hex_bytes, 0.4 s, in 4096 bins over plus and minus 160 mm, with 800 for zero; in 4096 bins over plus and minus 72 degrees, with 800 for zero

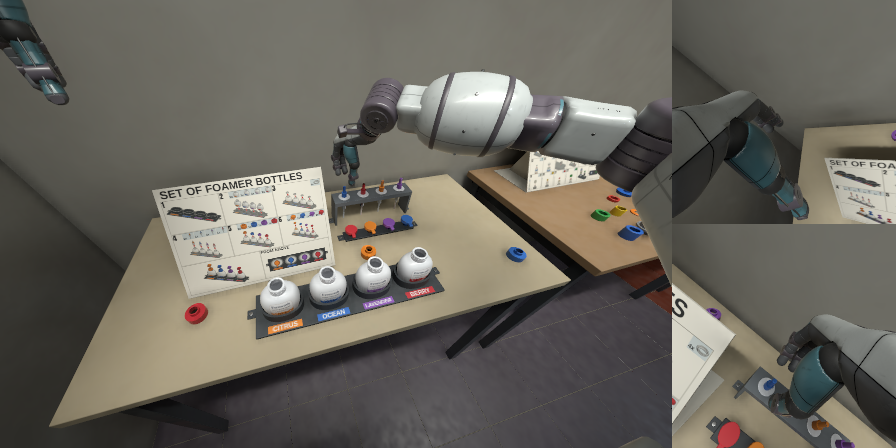R 33 374 621, 0 100 -1, -43 1 90, 48, tips 22 22 153, 34 91 155, 9 91 154. L -431 79 390, 0 100 -1, 72 -1 -70, 119, tips 21 14 152, 30 -130 154, 6 -130 154. Base. Head -14 44. Camera 581, 0 69 72, 100 0 0

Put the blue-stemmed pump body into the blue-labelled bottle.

7E28899078057FF8239E18007FE80080081880080281C800800800800800800800000800800800800800800800800800800800800800800
